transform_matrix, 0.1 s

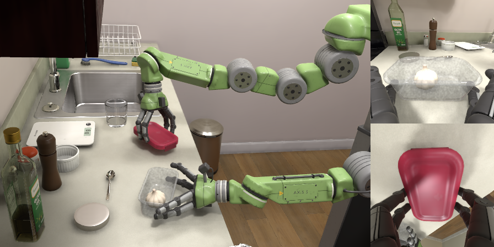R 625 -428 49, 0 25 -97, -97 -22 -6, 91, tips 18 -54 147, 18 53 147, -18 53 147, -18 -55 147. L 736 -146 40, 79 -59 -17, -60 -80 0, 126, tips 18 101 127, 18 -103 128, -18 -80 144, -18 82 143. Camera 1100 555 680, -45 -76 -47, -87 48 7
right matrix: 0.228 -0.974 -0.003 0.625 -0.942 -0.221 0.254 -0.428 -0.248 -0.055 -0.967 0.049; gripper: 0.091; thumb: 0.018 -0.054 0.147; index: 0.018 0.053 0.147; middle: -0.018 0.053 0.147; ring: -0.018 -0.055 0.147
left matrix: 0.140 -0.596 0.791 0.736 -0.104 -0.803 -0.587 -0.146 0.985 0.000 -0.174 0.040; gripper: 0.126; thumb: 0.018 0.101 0.127; index: 0.018 -0.103 0.128; middle: -0.018 -0.080 0.144; ring: -0.018 0.082 0.143

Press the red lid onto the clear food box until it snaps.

right matrix: 0.157 -0.987 0.026 0.640 -0.954 -0.144 0.263 -0.393 -0.256 -0.066 -0.965 0.082; gripper: 0.076; thumb: 0.018 -0.029 0.146; index: 0.018 0.012 0.141; middle: -0.018 0.011 0.141; ring: -0.018 -0.011 0.141
left matrix: 0.140 -0.596 0.791 0.736 -0.103 -0.803 -0.587 -0.146 0.985 0.001 -0.174 0.039; thumb: 0.018 0.102 0.126; index: 0.018 -0.103 0.129; middle: -0.018 -0.063 0.150; ring: -0.018 0.067 0.149
